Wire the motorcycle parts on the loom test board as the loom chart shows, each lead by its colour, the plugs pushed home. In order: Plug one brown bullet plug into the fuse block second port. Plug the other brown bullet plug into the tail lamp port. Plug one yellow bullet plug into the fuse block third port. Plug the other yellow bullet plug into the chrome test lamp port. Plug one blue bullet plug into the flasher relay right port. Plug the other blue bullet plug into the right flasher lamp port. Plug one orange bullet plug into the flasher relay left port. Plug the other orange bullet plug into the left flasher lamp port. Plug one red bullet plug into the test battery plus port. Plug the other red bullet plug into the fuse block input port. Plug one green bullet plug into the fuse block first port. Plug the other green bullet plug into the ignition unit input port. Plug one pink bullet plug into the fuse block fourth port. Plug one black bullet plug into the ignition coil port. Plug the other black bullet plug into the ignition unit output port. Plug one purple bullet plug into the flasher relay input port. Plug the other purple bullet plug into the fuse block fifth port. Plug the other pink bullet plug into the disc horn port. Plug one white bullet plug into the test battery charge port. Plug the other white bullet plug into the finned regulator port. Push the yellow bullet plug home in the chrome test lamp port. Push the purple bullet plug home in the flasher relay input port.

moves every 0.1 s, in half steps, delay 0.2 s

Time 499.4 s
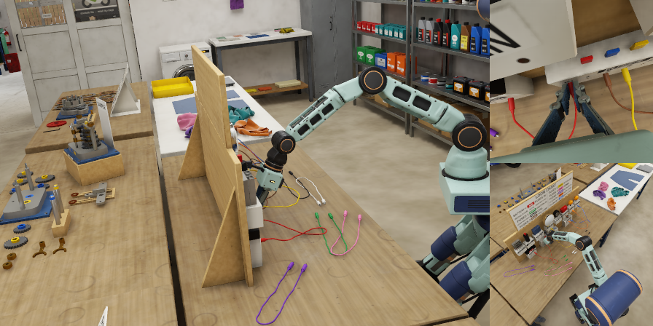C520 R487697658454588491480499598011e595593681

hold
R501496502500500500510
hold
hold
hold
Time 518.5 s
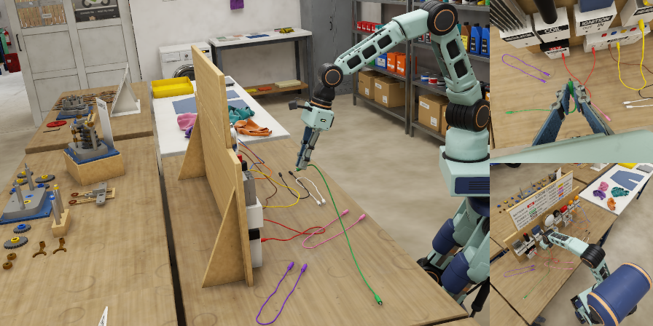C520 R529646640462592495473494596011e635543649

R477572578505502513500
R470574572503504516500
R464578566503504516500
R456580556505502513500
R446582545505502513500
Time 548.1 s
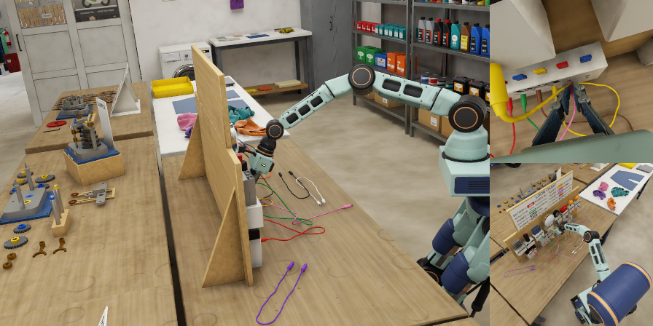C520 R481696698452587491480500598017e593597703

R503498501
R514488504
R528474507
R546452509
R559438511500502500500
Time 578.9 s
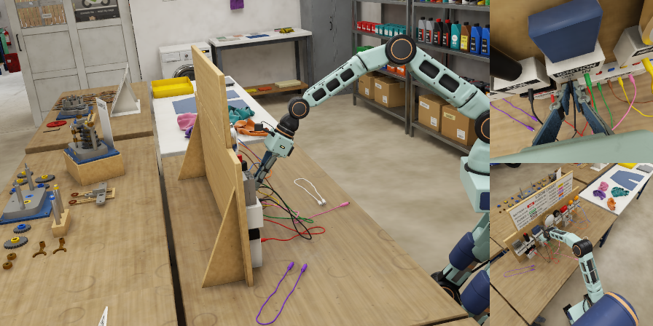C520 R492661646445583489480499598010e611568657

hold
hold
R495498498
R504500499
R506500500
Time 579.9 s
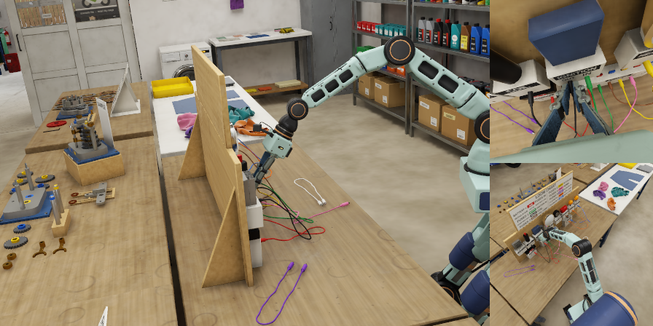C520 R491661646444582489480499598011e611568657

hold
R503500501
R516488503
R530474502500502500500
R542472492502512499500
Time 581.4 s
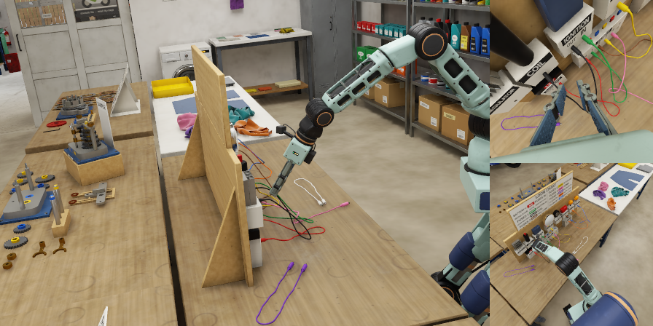C520 R510660627453586520538499592029e620557617

R518520455499536496500
R516522456499536496500
R516524456497538497500
R516526454497538497500
R514526457497538497500
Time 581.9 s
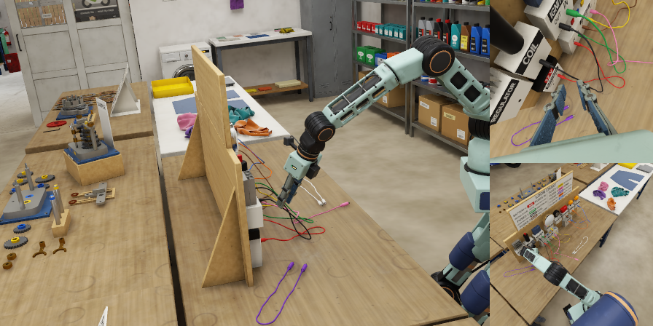C520 R515666615465588533568500573029e618565602

R515526459497536497500
R517528458497536497500
R515530459495538498500
R513530459495536498500
R514532461495536498500
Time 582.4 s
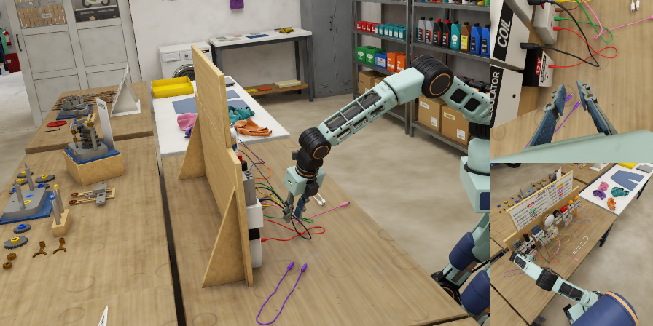C520 R520673603481590540590500544029e613578592

R514534461495536498500
R511538464496536499500
R510538469496536499500
R507538476496534499500
R501538485496526499500
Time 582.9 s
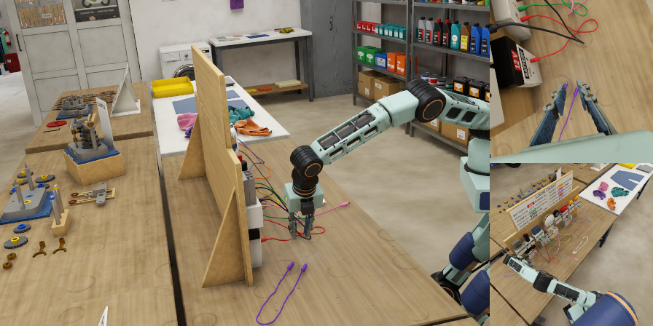C520 R523683593496592540599500510029e607593588

R499536492496516499500
R499530496498508501500
R500516500
hold
hold
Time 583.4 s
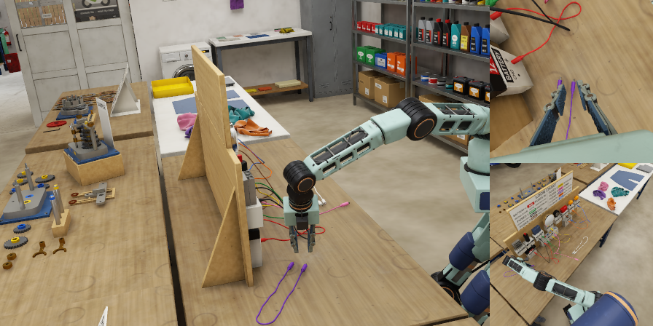C520 R524691591502592538600500496029e603602589

hold
R499520498500502500500
R499538498500506500500
R498550501500508500500
R498552501500508500500
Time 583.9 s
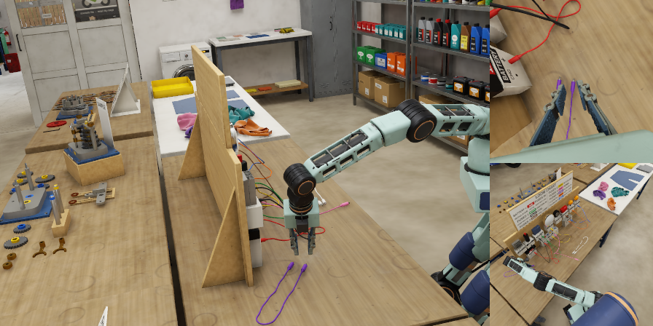C520 R524695591503592538600500494029e602605589

R500546500
R499534498
R499522498
R500514500
R500508500
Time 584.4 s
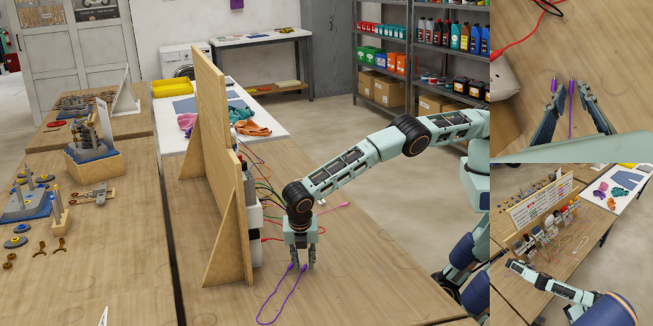C520 R523706591504592538600500490029e600614590

hold
hold
R500500500500500500472
hold
hold
hold
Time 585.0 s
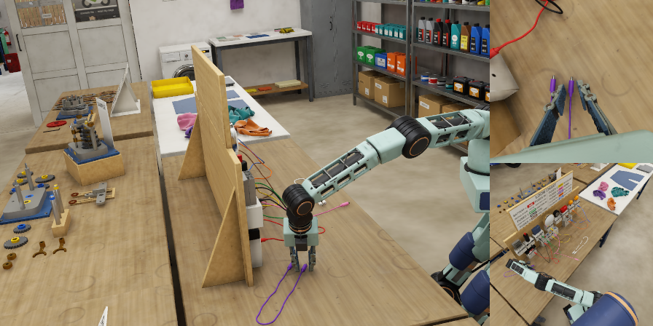C520 R523707591504592538600500490026e600614590

hold
hold
hold
hold
hold
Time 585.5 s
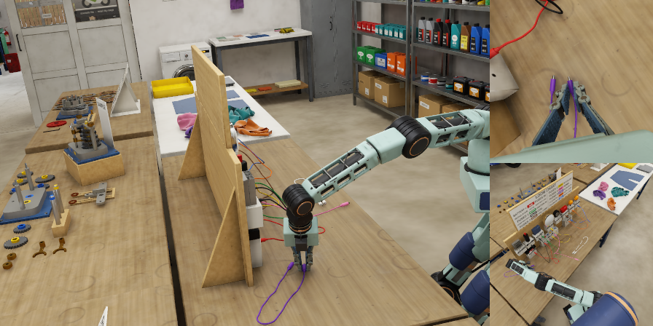C520 R523707591504592538600500490011e600614590

R503482501
R504460501500496500500
R509434501498486501500
R510416503498478501500
R505404502497470499500
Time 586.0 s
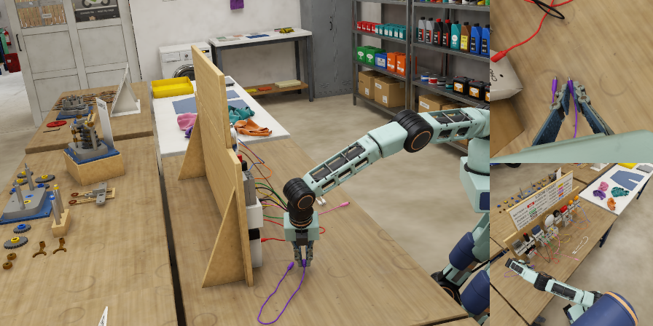C520 R524699591502593538600500495011e603605589

R499404503499466498500
R495402504499466498500
R495402504497466499500
R493404505497464499500
R493406505497464499500
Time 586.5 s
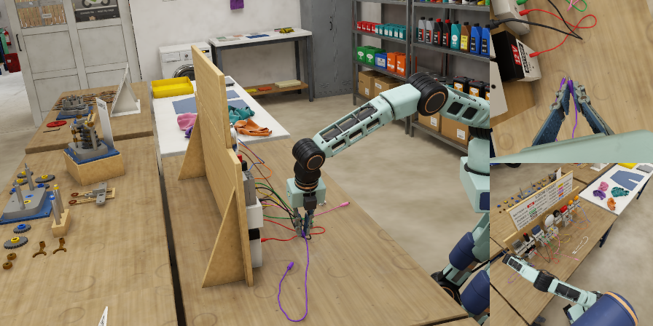C520 R524672592491594534596500526011e612581591

R494404506499466498500
R496402508499466498500
R494404508497466499500
R494402508497466497500
R497404510499464496500
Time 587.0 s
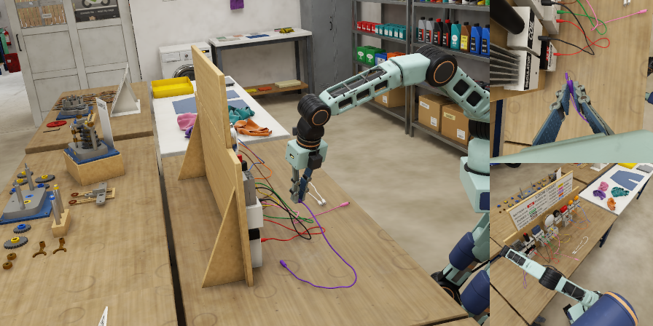C520 R523645594481594527582500557011e619566599

R499404515499464498500
R504404518497466499500
R511406524497466499500
R518410528499464496500
R526416533499466496500
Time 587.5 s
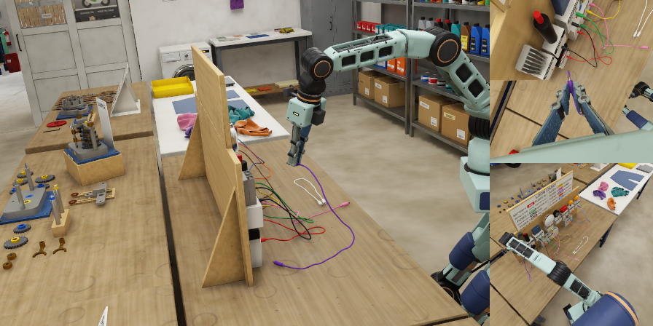C520 R523619598475595518558500581011e625556609

R533420539499466498500
R541424545499466498500
R551428548499464496500
R556436550501464496500
R558444552501466496500
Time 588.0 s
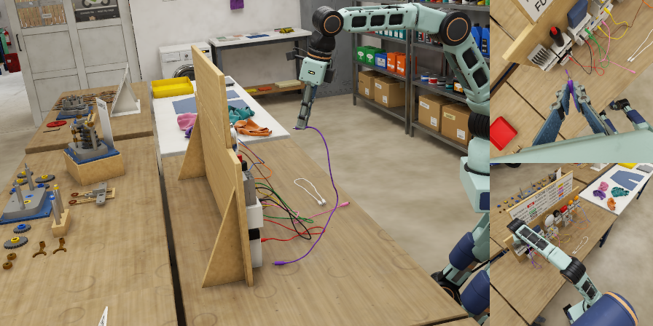C520 R533597609473596508528500596011e637545621

R560448555501466496500
R562448557501464496500
R561450553501466496500
R555456547501470496500
R544464540501476497500
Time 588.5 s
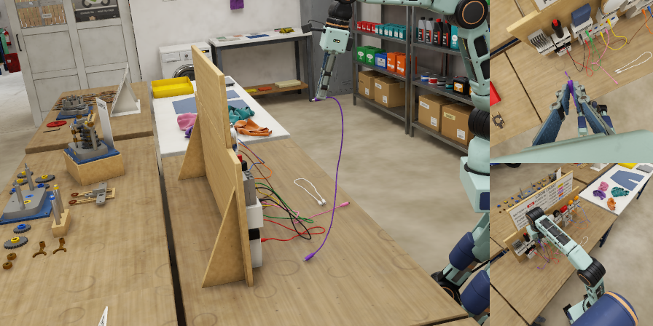C520 R550582624474597499494499600011e653538631

R531474529501484497500
R521484518501490497500
R510492509
hold
hold
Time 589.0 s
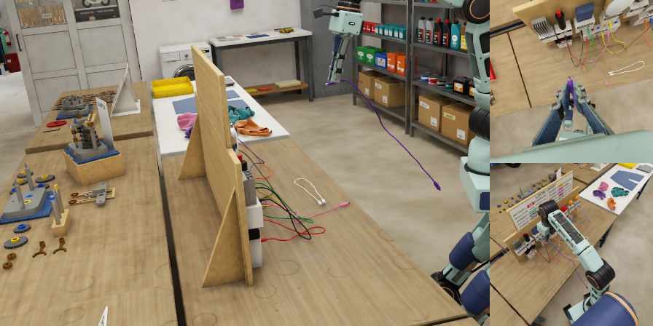C520 R558575631476597496480499598011e658537633

hold
hold
hold
hold
B500499500
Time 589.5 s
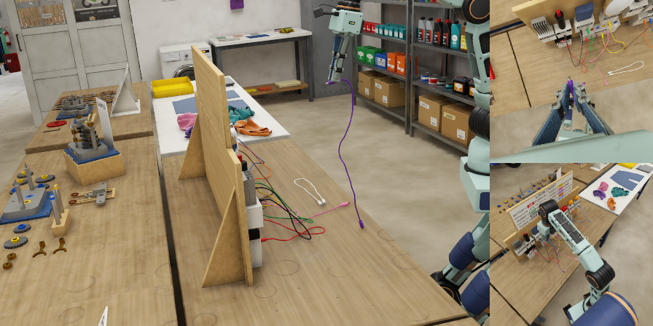C520 R558575631476597496480499598011e658537633

B501497500
B503495500
B504492500
B505489500
B506486500
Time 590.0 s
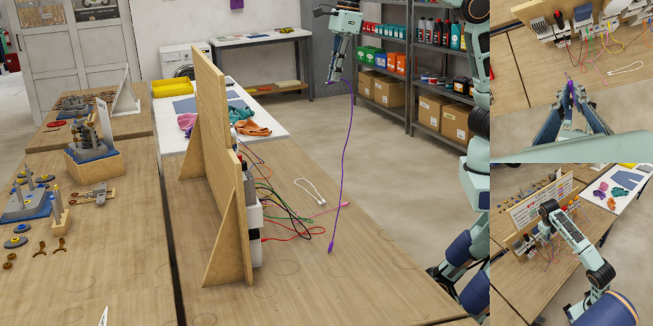C520 R557575634476597497480499598011e657537636

B507483500
B508480501
B510478501
B511476500
B511474500
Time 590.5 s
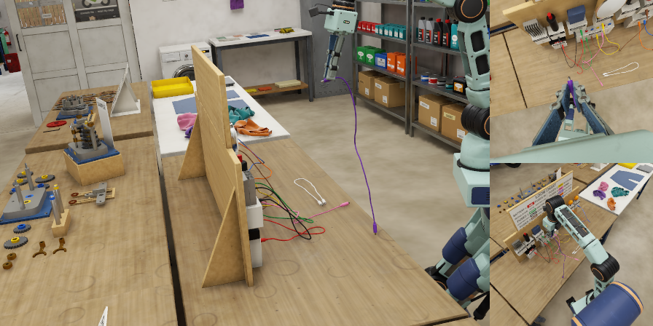C520 R556575644476597497480499598011e655537646

B512471500
B513469501
B514468501
B515466501
B516465500
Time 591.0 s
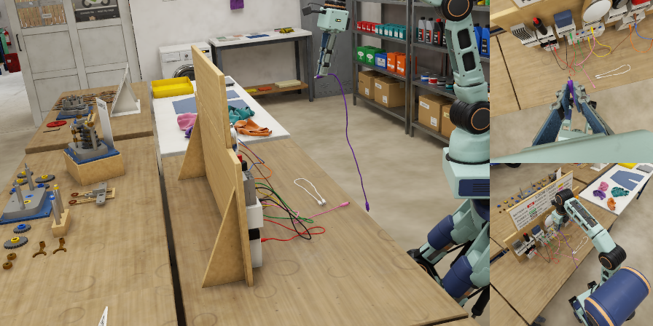C520 R552575661476597496480499598011e652537663

B516464500
B516463500
B517462501
R500500500 B517461501
B517461501
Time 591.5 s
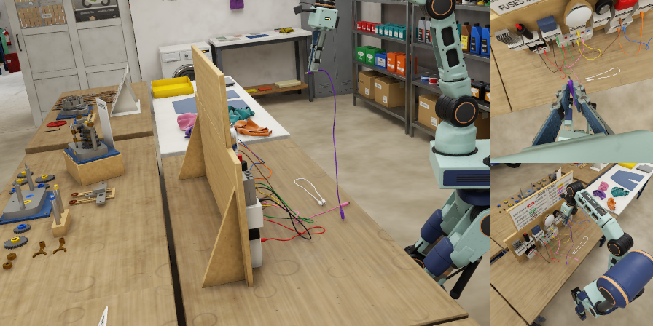C520 R547575682476597496480499598011e647537685

B517461500
B517461500
B517461501
B517462501
B516463500
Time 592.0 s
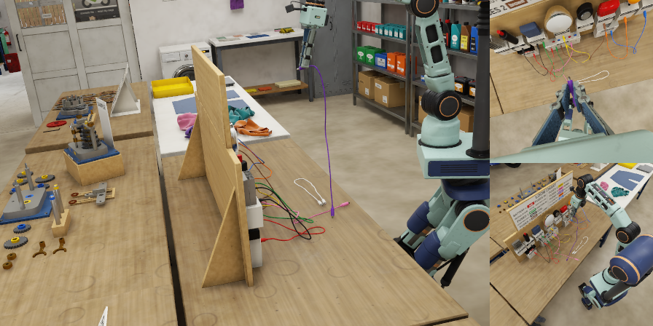C520 R542575705476597496480499598011e642537708

B516464500
B515465501
B515466501
B514467501
B513470500
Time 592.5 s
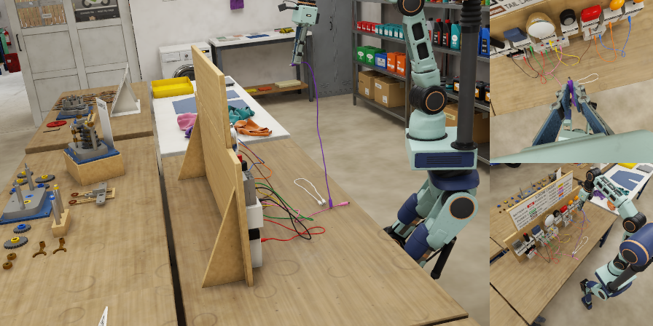C520 R538575726476597496479499598011e638537729

B512472500
B512474500
B511476501
B510478501
B508481500
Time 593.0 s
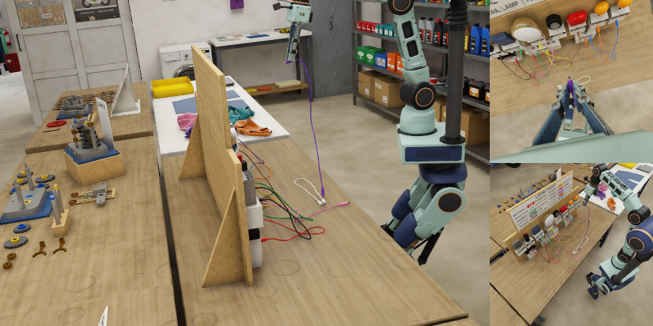C520 R534575742476597496479499598011e634537745

B507483500
B506486500
B505489500
B503492500
B502495500
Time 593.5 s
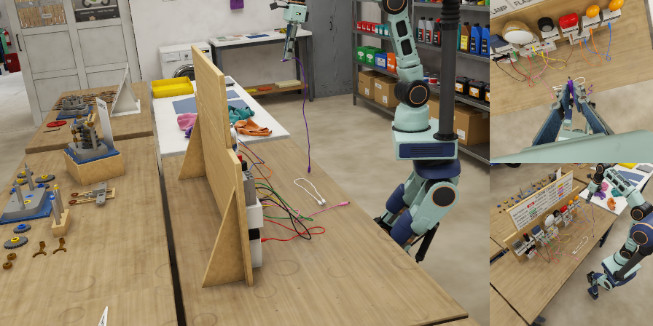C520 R532575752476597496479499598011e632537754

hold
hold
hold
hold
hold
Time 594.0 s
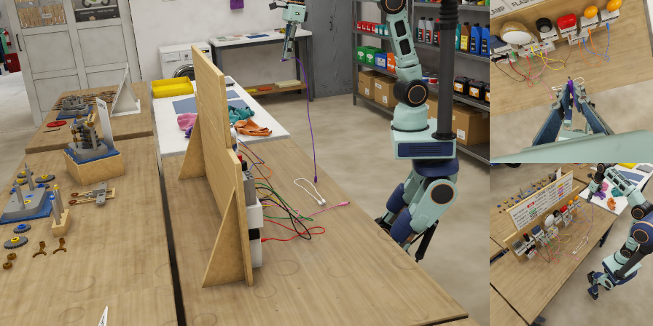C520 R532575753476597496479499598011e632537756

hold
hold
hold
hold
hold
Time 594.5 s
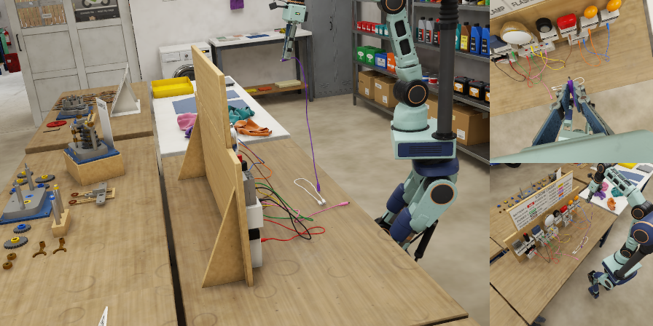C520 R532575753476597496479499598011e632537756

hold
hold
hold
hold
hold
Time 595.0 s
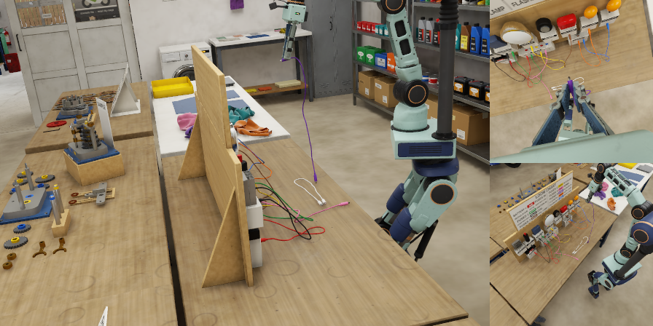C520 R532575753476597496479499598011e632537756

hold
hold
hold
hold
R495500521499500503500
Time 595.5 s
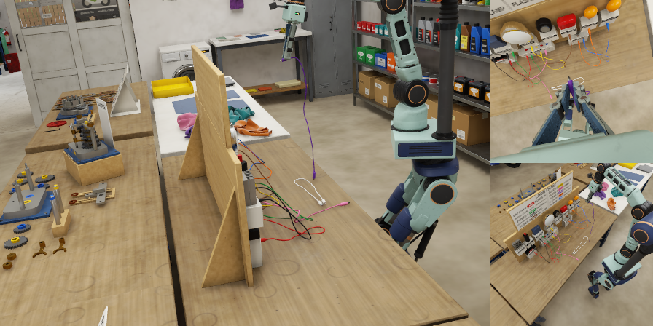C520 R532575753476597496479499598011e632537756

R488500544499500504500
R482500570497500510500
R477500586496500514500
R477500597497500516500
R475500604498502518500
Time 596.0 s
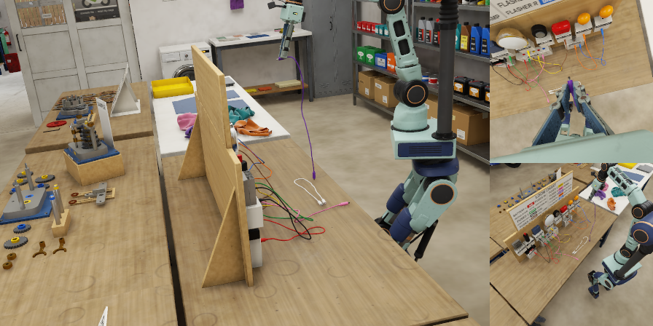C520 R528576766470595494479500598011e632537758

R471502605498502518500
R471506605498500518500
R469514600498500518500
R469526593498502518500
R468548577498502513500
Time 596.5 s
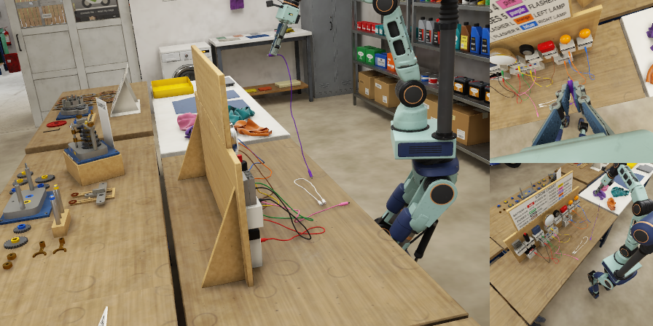C520 R521577795455589491479500598011e628538764

R468568554500500511500
R472588518499500504500
R478598486501500497500
R484598461
R488594447502502495500
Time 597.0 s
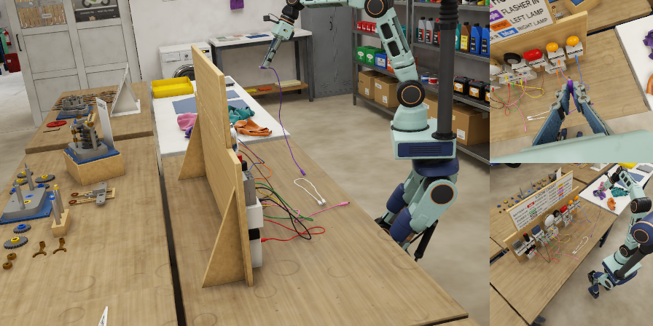C520 R513597806450586489479500598011e623540767

R493590443502502495500
R490590442501500496500
R491592444501500496500
R493592443500500494500
R492592441501500496500
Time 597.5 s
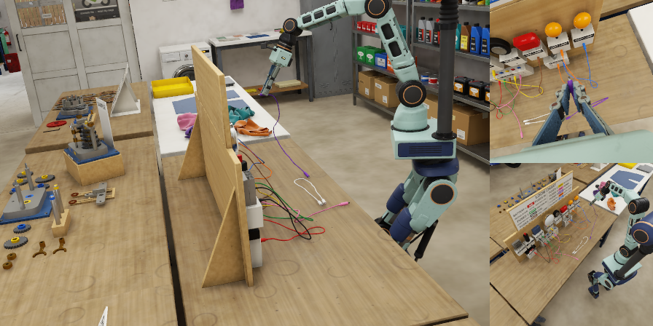C520 R510623791453588491480499598011e621540764

R493592443501500496500
R492588446501500496500
R489592445501500496500e457520479
R485592444502500495500
R481590445502500495500
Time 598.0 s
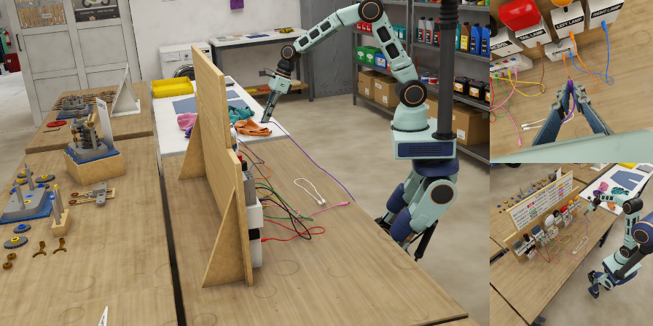C520 R507648775457590491480500598011e612544760

R473588448501500496500
R463586449501500496500
R455586456501500496500
R448584461
R441582470500500500500
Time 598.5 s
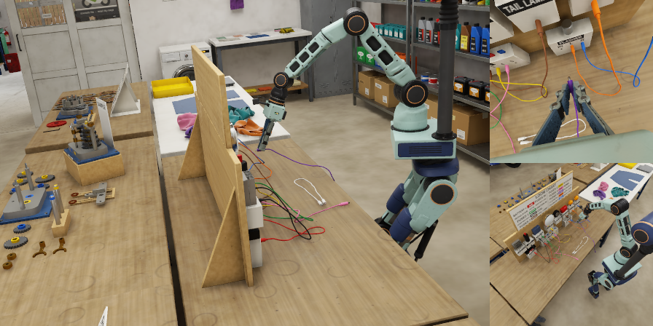C520 R499673761463592493480499598011e594555754

R436576476500500500500
R438566481500500500500
R445554488
R458536494
R471522495
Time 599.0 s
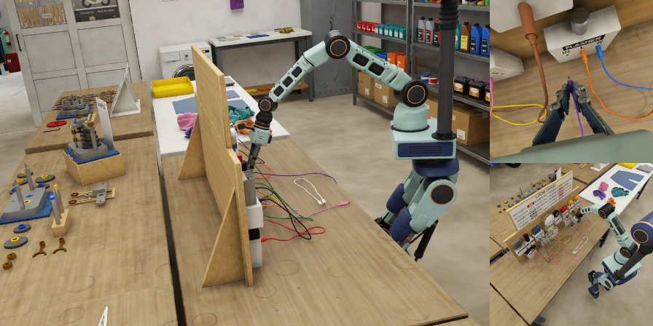C520 R483693754464593493480500598011e577574750

R487508498
hold
hold
hold
R498500501
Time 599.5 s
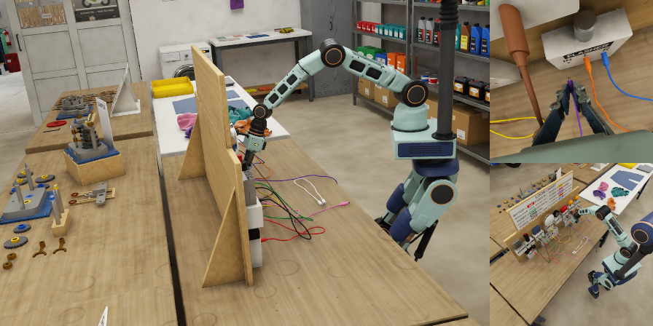C520 R479696754463593493480500598011e575578750

hold
hold
hold
hold
hold
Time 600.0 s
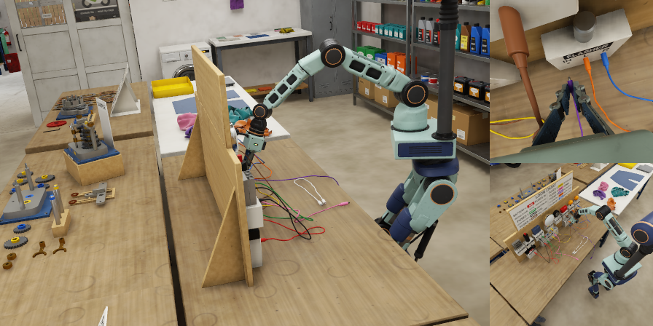C520 R479696754463593493480499598011e574578750

hold
hold
hold
hold
hold
